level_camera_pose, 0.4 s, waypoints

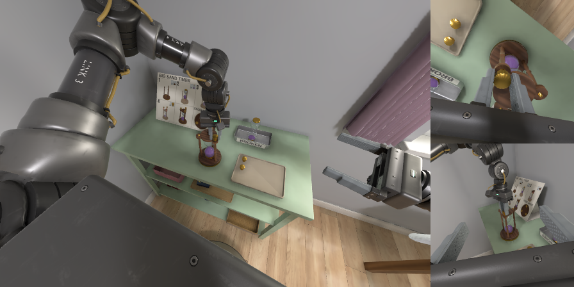R 285 266 201, -76 7 65, 64 -8 76, 110. L 0 447 432, 0 100 0, -100 0 3, 24. Camera 1450, 0 75 66, 100 0 0
R571567300424507565564492576110 L500612358500600500400500503024

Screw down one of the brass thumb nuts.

L500612358500600500400500509039
